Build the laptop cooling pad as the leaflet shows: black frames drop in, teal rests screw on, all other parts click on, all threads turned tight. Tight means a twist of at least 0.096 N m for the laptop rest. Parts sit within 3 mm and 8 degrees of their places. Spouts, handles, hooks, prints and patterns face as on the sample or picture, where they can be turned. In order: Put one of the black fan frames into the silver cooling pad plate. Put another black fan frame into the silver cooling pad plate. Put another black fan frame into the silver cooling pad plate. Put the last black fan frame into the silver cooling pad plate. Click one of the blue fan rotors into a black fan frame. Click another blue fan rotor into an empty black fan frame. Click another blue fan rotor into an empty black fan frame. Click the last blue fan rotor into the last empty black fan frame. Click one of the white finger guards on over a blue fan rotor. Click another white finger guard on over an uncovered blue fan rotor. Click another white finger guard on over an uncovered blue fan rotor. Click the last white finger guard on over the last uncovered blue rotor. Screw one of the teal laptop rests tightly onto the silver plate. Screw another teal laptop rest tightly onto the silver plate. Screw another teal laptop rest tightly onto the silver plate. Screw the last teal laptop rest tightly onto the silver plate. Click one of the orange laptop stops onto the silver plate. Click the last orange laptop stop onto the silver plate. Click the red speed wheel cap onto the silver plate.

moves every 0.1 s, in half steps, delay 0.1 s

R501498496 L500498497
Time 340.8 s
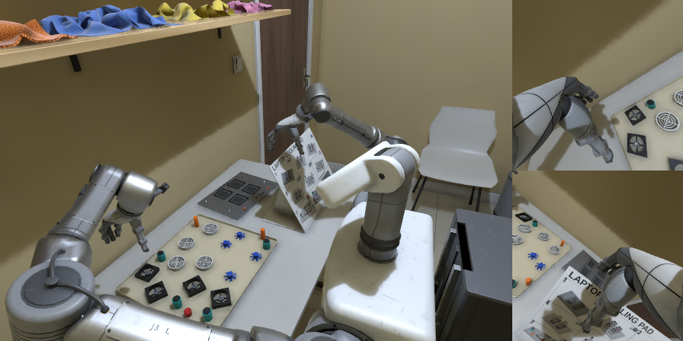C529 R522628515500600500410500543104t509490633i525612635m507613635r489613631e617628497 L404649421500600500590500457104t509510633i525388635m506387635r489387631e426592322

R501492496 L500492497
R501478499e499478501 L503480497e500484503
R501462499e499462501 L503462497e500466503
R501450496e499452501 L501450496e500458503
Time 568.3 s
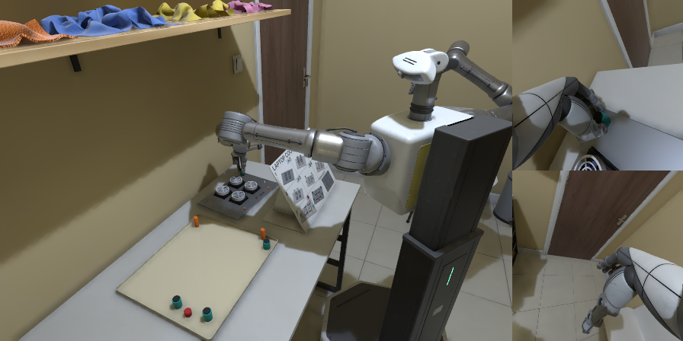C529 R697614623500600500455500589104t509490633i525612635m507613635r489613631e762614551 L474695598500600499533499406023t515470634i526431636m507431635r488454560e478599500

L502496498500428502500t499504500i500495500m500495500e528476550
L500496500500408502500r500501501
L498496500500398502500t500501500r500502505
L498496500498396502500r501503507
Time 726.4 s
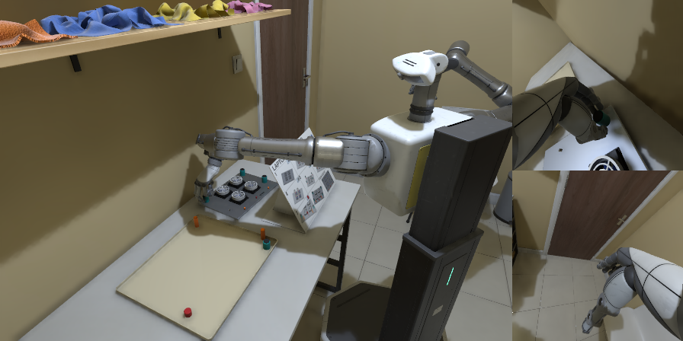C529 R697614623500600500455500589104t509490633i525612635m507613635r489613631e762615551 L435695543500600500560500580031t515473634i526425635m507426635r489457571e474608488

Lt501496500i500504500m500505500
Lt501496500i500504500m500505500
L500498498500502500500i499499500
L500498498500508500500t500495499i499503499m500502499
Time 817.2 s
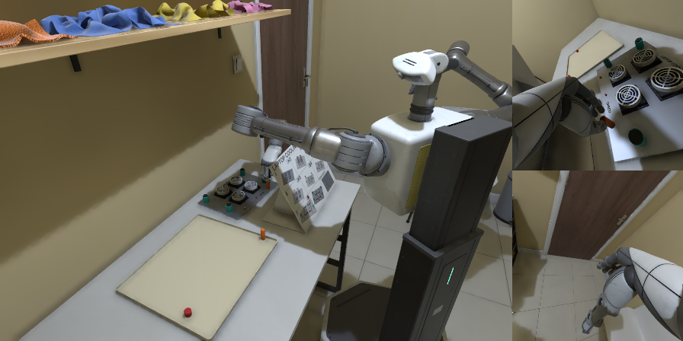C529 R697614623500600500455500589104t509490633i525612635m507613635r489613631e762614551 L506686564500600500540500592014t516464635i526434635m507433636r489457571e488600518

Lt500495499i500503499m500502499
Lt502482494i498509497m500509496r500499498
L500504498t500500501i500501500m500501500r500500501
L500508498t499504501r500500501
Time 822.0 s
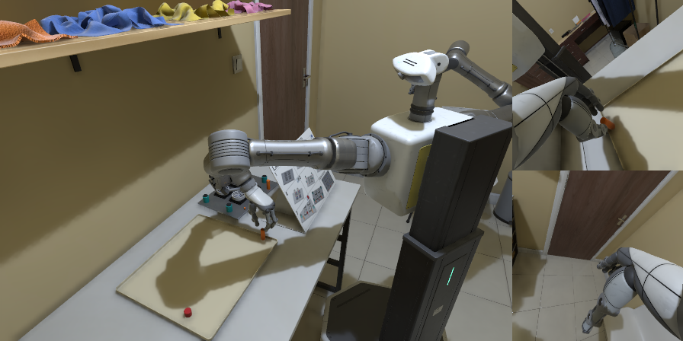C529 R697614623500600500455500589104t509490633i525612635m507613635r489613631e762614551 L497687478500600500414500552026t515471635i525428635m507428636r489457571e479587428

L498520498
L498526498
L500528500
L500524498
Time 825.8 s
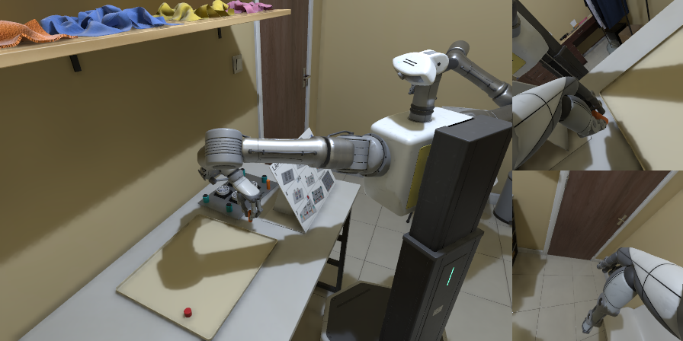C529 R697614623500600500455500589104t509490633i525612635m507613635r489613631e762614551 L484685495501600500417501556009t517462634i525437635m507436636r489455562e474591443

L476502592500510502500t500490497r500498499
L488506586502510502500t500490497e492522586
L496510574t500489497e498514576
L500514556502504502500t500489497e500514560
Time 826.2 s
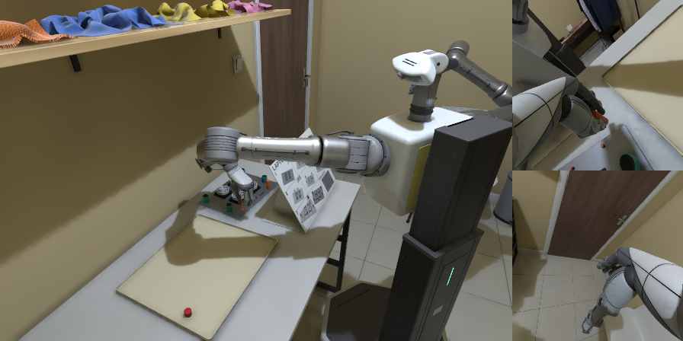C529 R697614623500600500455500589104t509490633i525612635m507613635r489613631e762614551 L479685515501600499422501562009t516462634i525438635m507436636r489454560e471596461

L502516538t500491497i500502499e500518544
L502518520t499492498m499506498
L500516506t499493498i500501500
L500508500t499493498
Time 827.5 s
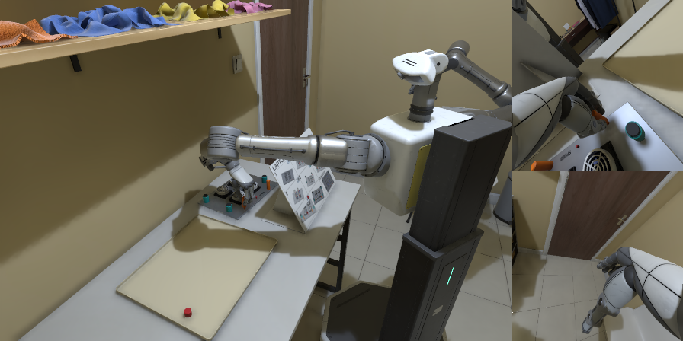C529 R697614623500600500455500589104t509490633i525612635m507613635r489613631e762614551 L479691525500600500423500564009t516462634i525437635m506436636r489453560e471600472

L500510498t498493498
L500508498t498493498i500502500
L500506498t498493498
L500506498t498493498
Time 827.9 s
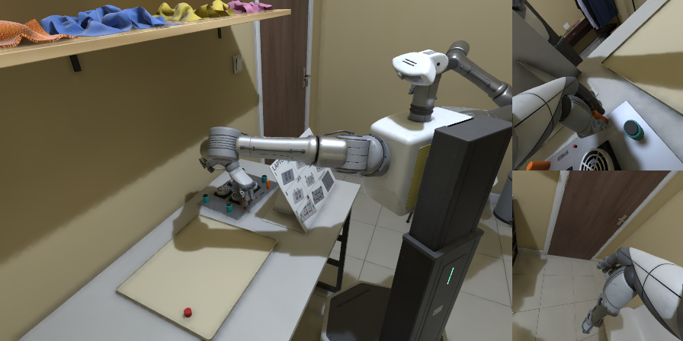C529 R697614623500600500455500589104t509490633i525612635m507613635r489613631e762614551 L479693525500600500423500564009t516462634i525437635m506436636r489453560e471601472

L500504498t498493498
Lt498493498
L500500498t498493498
Lt498493498
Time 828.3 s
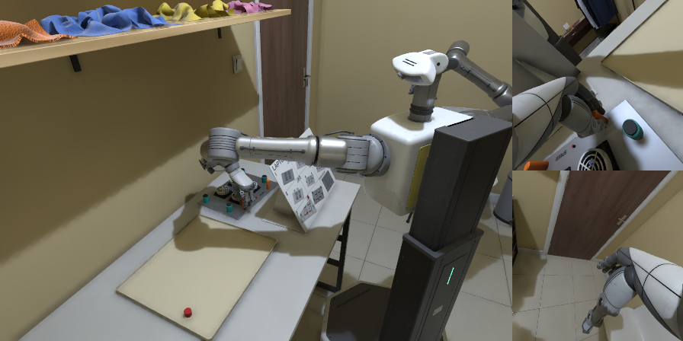C529 R697614623500600500455500589104t509490633i525612635m507613635r489613631e762614551 L478694525500600500423500564009t516462634i525438635m506436636r489453560e471602473

Lt498493498
Lt498493498
Lt498493498
Lt498494498m500504498
Lt499498500i500501500m500501500
Lt500501500i500499500m500499500
hold
Lt500501500i500498500m500499500
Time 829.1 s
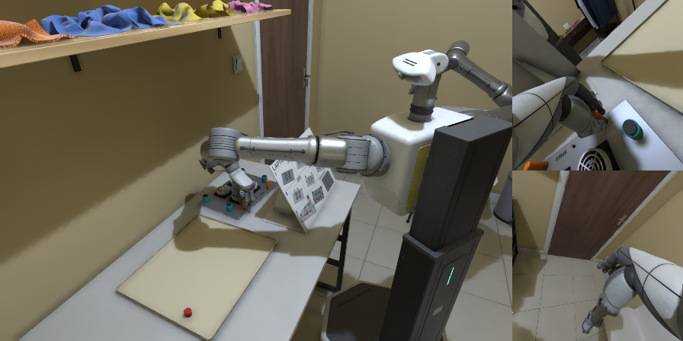C529 R697614623500600500455500589104t509490633i525612635m507613635r489613631e762614551 L478694525500600500423500564011t516463635i525438635m506436636r489453560e471602473

Lt500501500m500499500
L502498498t500503500i500497500m500497500
L502490498500498500500t499505500i500494500m500494500r500501503
L502480500r500501506
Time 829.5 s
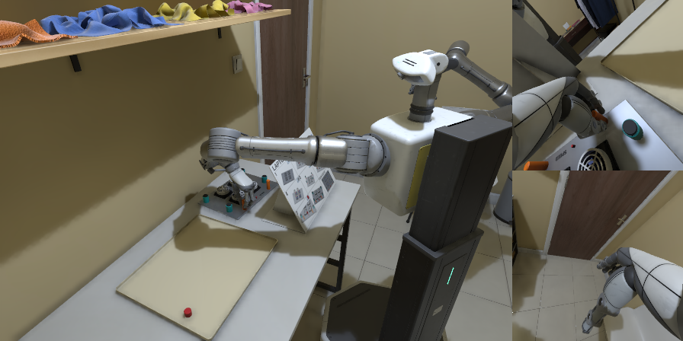C529 R697614623500600500455500589104t509490633i525612635m507613635r489613631e762614551 L479694525500600500423500564014t516465634i525435635m506434636r489453560e471602473

L502470500500500500500m500497500
L502466500r500501506
L502470500i500499500r500502505
L502478498r500502504
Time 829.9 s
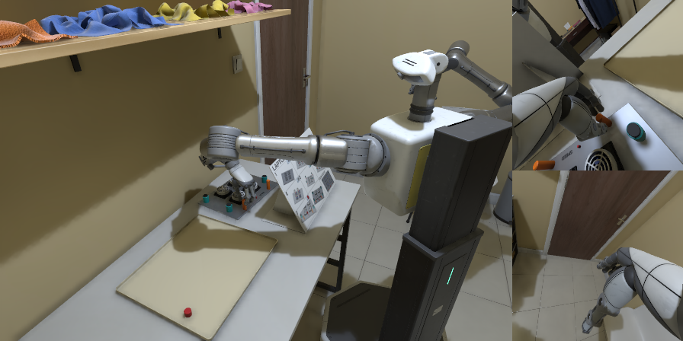C529 R697614623500600500455500589104t509490633i525612635m507613635r489613631e762614551 L479689525500600500422500563023t515469635i525430635m506429636r489455567e471599471

L502488498
Lr500500501
Lr500500501
hold
Lt500497500i500501500m500503500
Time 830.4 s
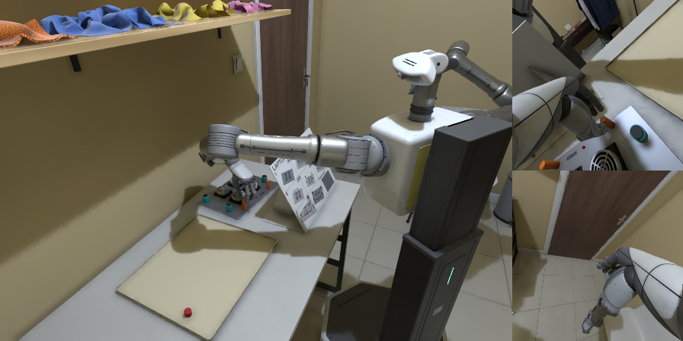C529 R697614623500600500455500589104t509490633i525612635m507613635r489613631e762614551 L479686525500600500422500563024t515469635i525429635m506429636r489456571e471598470

Lt501494500i500504500m500506500
hold
Lt501495500i500504500m500506500
Lt501495500i500505500m500506500
hold
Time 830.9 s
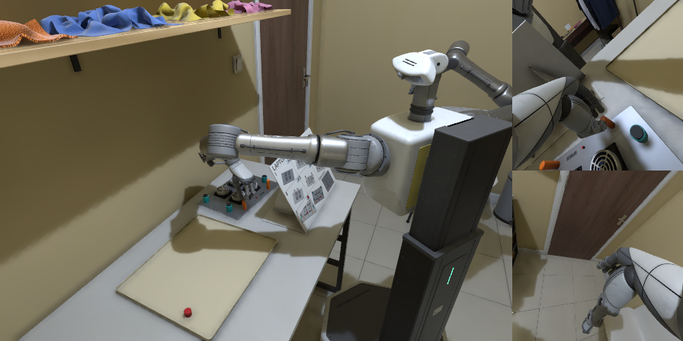C529 R697614623500600500455500589104t509490633i525612635m507613635r489613631e762614551 L479686525500600500422500563013t516463635i525433635m506435636r489456571e471598470

L500500498i500505500
L500504498t500496499i500502500m500502499
L500508498t500499500i500502500m500500499
L500510498t500501500
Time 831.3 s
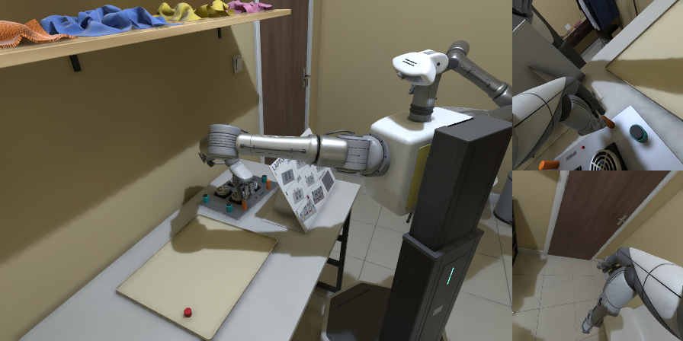C529 R697614623500600500455500589104t509490633i525612635m507613635r489613631e762614551 L479686525500600500422500563004t517459634i525438635m506440636r489456571e471598471

L500514498
L500518498
L500522498
L500526496m501500501
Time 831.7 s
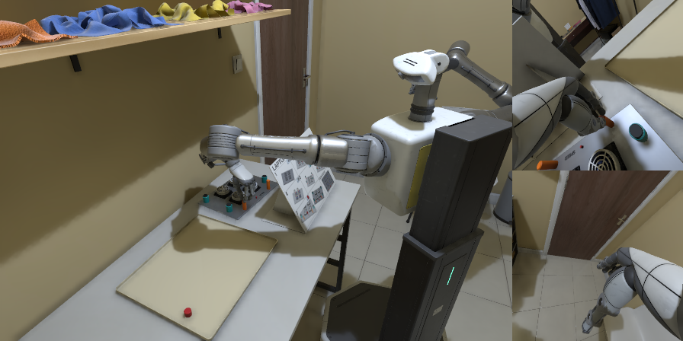C529 R697614623500600500455500589104t509490633i525612635m507613635r489613631e762614551 L479688525500600500422500563003t517458634i526439635m506439635r489456571e471599471

L500526496t500498500i500502500m500501500
L500528496t500495499i499504499m500502499r500500498
L498530496t500495499r500500497
Lt500495499r500500497
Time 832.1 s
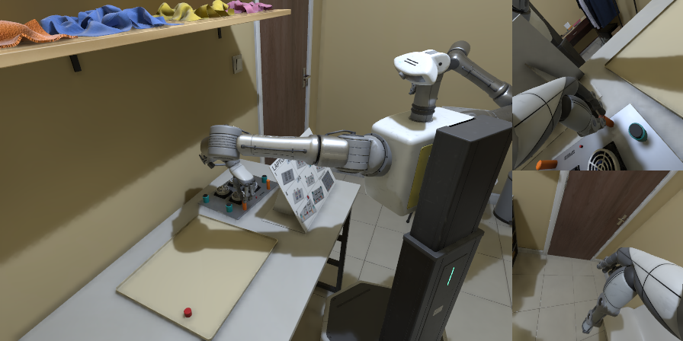C529 R697615623500600500455500589104t509490633i525612635m507613635r489613631e762614551 L479688525500600500422499563003t517459634i526439636m507440635r489456571e471599471

L500530496t500495499r500500497
Lt500495499r500499498
Lt500495499
Lt500495499
L500534496t500495499
L500538496t500495499
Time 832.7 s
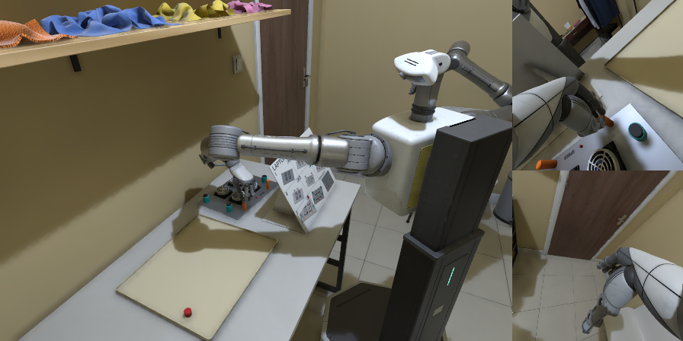C529 R697615623500600500455500589104t509490633i525612635m507613635r489613631e762614551 L479688525500600500422499563003t517458633i526439636m507439635r489456567e471600471

Lt500495499
Lt500495499
Lt500495499
Lt500495499
L500534496t500496499i499503499
L500518496t500499500i500501500m500501500
L500504496t500501500i500499500m500499500
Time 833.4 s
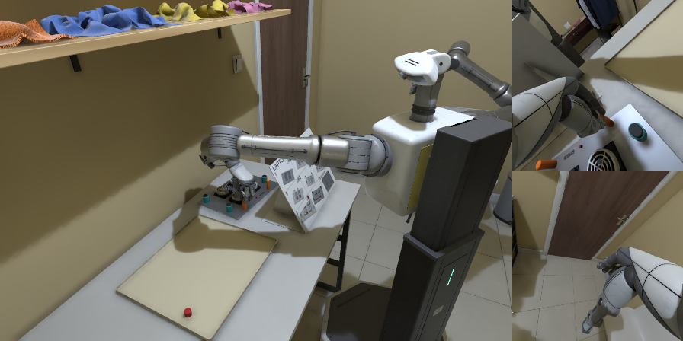C529 R698614623500600500455500589104t509490633i525612635m507613635r489613631e762614551 L479688525500600500422499563003t517459633i526439635m507439635r489456567e471600472

L500502496
L500502496500498500500t500501500i500499500m500499500
Lt500502500i500498500m500498500
L502502496500500500500t499504500i500496500m500496500
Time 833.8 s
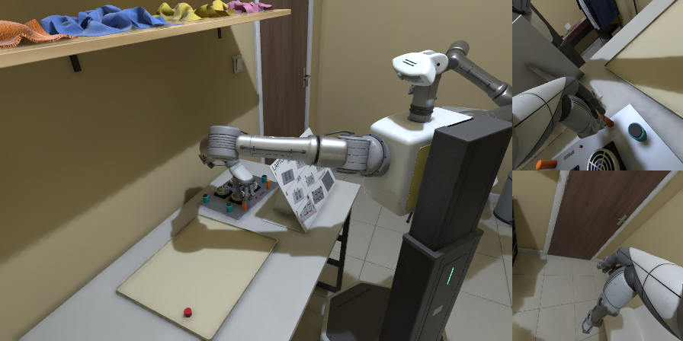C529 R697614623500600500455500589104t509490633i525612635m507613635r489613631e762614551 L479688525500600500422500563005t517459633i526438635m507438635r489456567e471599471

Lt498510501i500490500m500492500r500500501
L500500498t497516501i500489500m500490500r500501503
L498488494t497515501i500492500m500492501r500501504
L496476484t499506501m500495501
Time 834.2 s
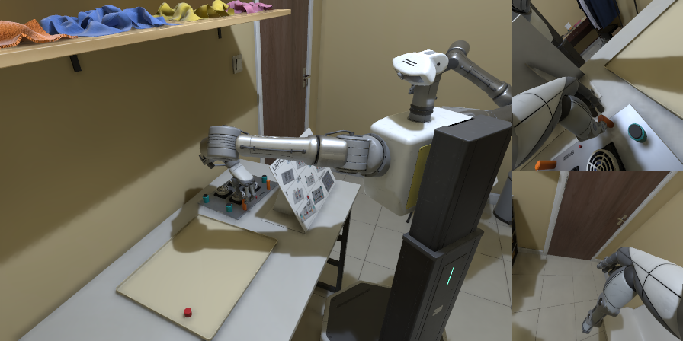C529 R697614623500600500455500589104t509490633i525612635m507613635r489613631e762614551 L479688525500600500422500563022t516468633i526429635m507431635r489456568e471599471

L490478462500504500500t500499500
L484488438500510500500r500500501
L476494418500516500500
L472496406500522498500t500499500
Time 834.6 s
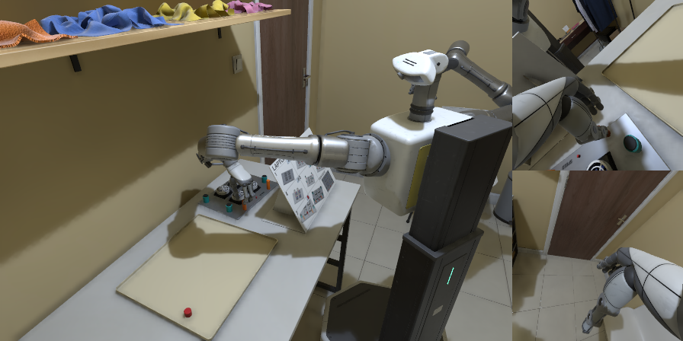C529 R697614623500600500455500589104t509490633i525612635m507613635r489613631e762614551 L477684517500600500424500565031t515474634i526426635m507426635r489457571e471596464

L470498400500528500500e508476440
L470498400498530500500
L472498402498532500500
L472498400498534500500
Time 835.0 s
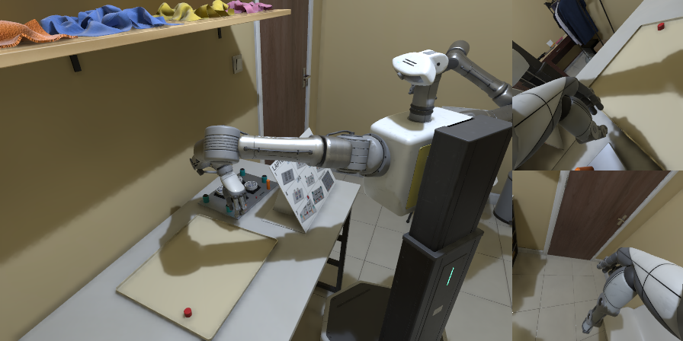C529 R697614623500600500455500589104t509490633i525612635m507613635r489613631e762614551 L470684497500600501439500579031t515473634i526426635m507426636r489457571e473591449

L470498402500534500500
L470500404500534500500
L472500406498534502500
L474500408498536502500
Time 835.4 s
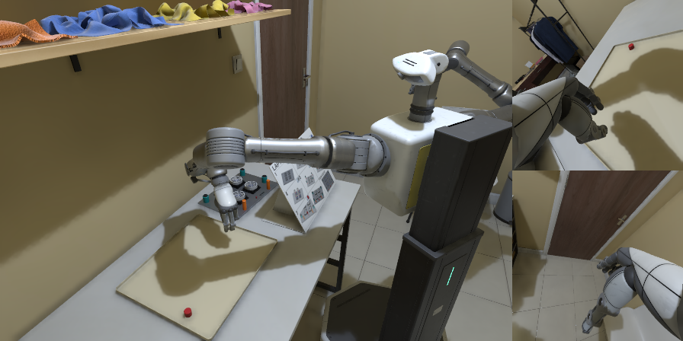C529 R697614623500600500455500589104t509490633i525612635m507613635r489613631e762614551 L463684475501600501461499592031t515473634i526426635m507426636r489457571e477587434

L474498408498536500500
L472498406498534500500
L472500408500534502500
L474500408500536502500
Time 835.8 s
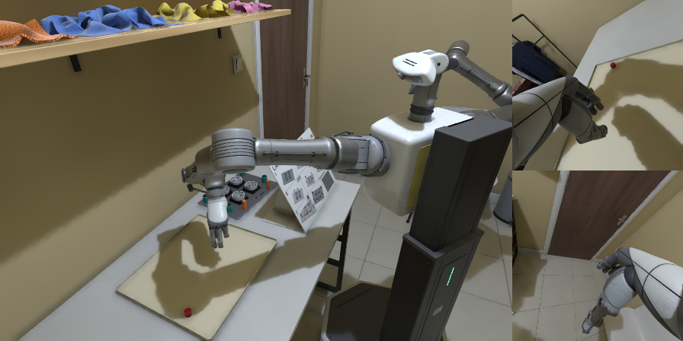C529 R697614623500600500455500589104t509490633i525612635m507613635r489613631e762614551 L457684455501600500486500599031t515473634i526426635m507426636r489457571e484583421

L474498404498534502500
L472498402500534500500e546484444
L470500402500534500500e546486446
L472504402500532502500e544484454
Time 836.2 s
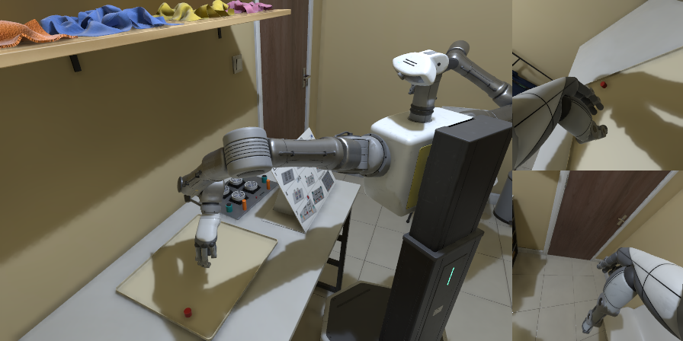C529 R697614623500600500455500589104t509490633i525612635m507613635r489613631e762614551 L451684434501600500513500599031t515473634i526426635m507426636r489457571e493578408

L472506402500530502500e540484464
L470510404500528502500e536488470
L474516414500522502500e524494480
L478522428500518502500e510498490
